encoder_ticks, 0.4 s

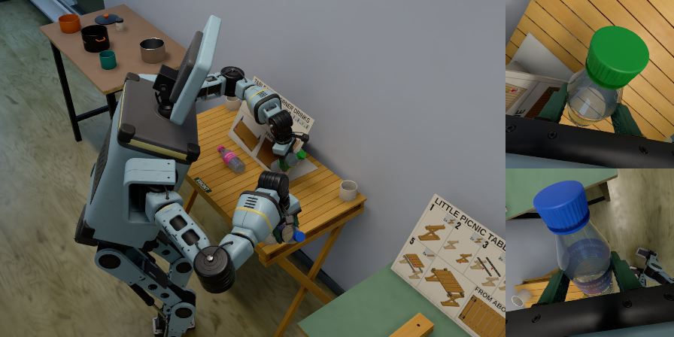R joints 107 68 -69 125 -97 97 -60, 444 -318 1003, 22 -3 -98, -88 -44 -18, 56. L joints 107 38 -90 102 -107 84 32, 530 178 879, 16 4 -99, -54 -83 -13, 56. Torso joints 418. Base. Camera 211 -1506 2251, 8 77 -63, 99 -11 -1
3260,2817,1263,3475,944,3149,1362,56,3266,2480,1018,3214,827,3006,2414,56,418,0,0,2048

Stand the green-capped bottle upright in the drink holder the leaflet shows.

3259,2818,1263,3476,945,3148,1362,46,3248,2364,1044,3078,730,2894,2512,46,419,0,0,2048
